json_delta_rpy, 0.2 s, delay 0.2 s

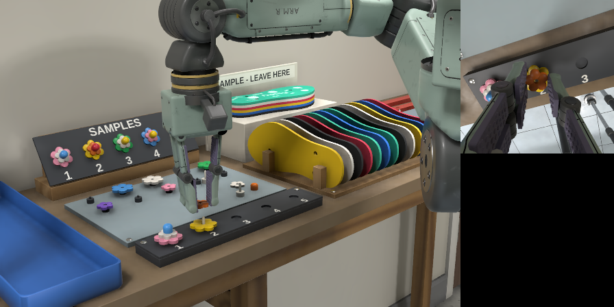R 558 135 58, 1 0 -100, -28 -96 0, 22. Base. Camera -98 581 357, 76 -58 -29, -61 -79 -3

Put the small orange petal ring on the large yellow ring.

{"arm": {"position": {"x": -5.7, "y": 1.8, "z": -2.6}, "rotation": {"roll": 0.0, "pitch": 0.1, "yaw": 3.4}, "grip": 0.13}}
